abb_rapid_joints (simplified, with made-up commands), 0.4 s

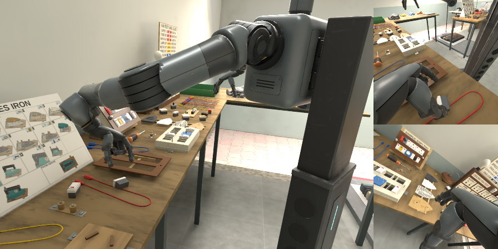R joints 8 40 0 121 45 -84 5, 540 -302 231, -2 0 -100, 94 34 -1, 96, tips 17 -13 122, 29 106 123, 6 107 125, -18 107 121. L joints 10 69 -21 85 107 -93 -61, 375 427 89, -52 1 -85, -23 96 15, 41, tips 17 -7 124, 27 -86 125, 6 -44 75, -13 -40 67. Torso joints 760. Base. Camera -320 778 463, 70 -65 -30, -67 -74 6
T_ROB_R: MoveAbsJ [8.4,40.2,-0.2,120.9,45.3,-84.3,4.8], v10, fine, tool0;
T_ROB_R: g_MoveTo 96.0;
T_ROB_R: Set_thumb [16.9,-13.0,121.9];
T_ROB_R: Set_index [29.1,106.1,123.4];
T_ROB_R: Set_middle [5.6,106.9,124.8];
T_ROB_R: Set_ring [-18.0,106.9,121.0];
T_ROB_L: MoveAbsJ [10.1,69.0,-20.9,85.4,106.7,-93.3,-60.6], v10, fine, tool0;
T_ROB_L: g_MoveTo 41.3;
T_ROB_L: Set_thumb [16.7,-7.1,123.5];
T_ROB_L: Set_index [27.1,-85.9,125.4];
T_ROB_L: Set_middle [5.6,-43.8,75.3];
T_ROB_L: Set_ring [-13.1,-40.2,67.2];
Set_torso [759.7];
Set_base [0.0,0.0,0.0];

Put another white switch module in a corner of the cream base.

T_ROB_R: Set_thumb [16.8,-12.7,121.9];
T_ROB_R: Set_index [29.0,106.2,123.8];
T_ROB_R: Set_middle [5.6,106.4,124.7];
T_ROB_R: Set_ring [-18.0,106.8,121.1];
T_ROB_L: MoveAbsJ [11.0,67.1,-22.6,83.1,104.7,-93.2,-61.9], v50, fine, tool0;
T_ROB_L: g_MoveTo 41.1;
T_ROB_L: Set_thumb [16.9,-7.3,123.8];
T_ROB_L: Set_index [27.0,-86.1,125.4];
T_ROB_L: Set_middle [5.6,-43.8,75.4];
T_ROB_L: Set_ring [-13.1,-40.2,67.3];
